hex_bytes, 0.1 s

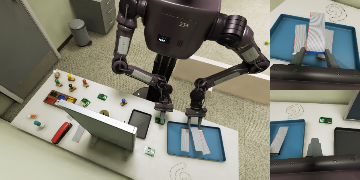R 194 869 271, -9 57 -81, -99 0 10, 0. L 405 889 246, 1 68 -73, -100 1 -1, 54. Base. Camera 1741, 2 87 50, 100 -2 0

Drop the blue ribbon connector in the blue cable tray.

800800800800800800FFF7B17F883E8018327E4A1E800800800
